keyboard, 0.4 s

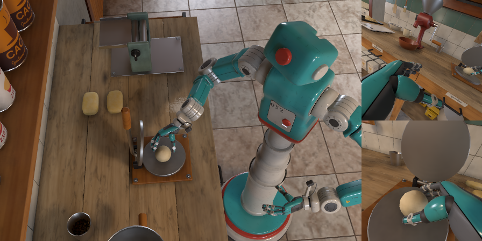R -76 1168 640, -12 71 -69, -99 -15 2, 57, tips 10 -2 83, 13 65 84, 2 65 83, -8 63 81, -18 62 71. L 255 1147 462, -77 25 58, 60 -2 80, 63, tips 10 8 81, 14 -69 82, 3 -70 83, -8 -70 80, -19 -69 68. Camera 1221, -1 84 54, 100 2 0

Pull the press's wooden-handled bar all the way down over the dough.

R> d5 r55 w30 k10 j1 z5 index 0 2 -1 little 0 1 -1
